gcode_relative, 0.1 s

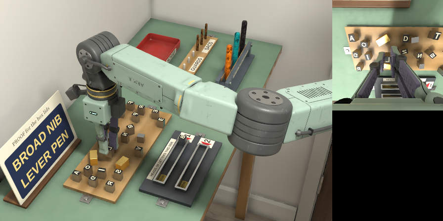R 788 -54 865, 0 0 -100, -47 -88 0, 12. Base. Camera 753 870 1685, -9 -78 -62, -99 10 1

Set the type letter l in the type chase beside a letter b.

G91 G1 X-9.0 Y-0.2 Z2.7 A0.0 B0.0 C0.0 S9.4
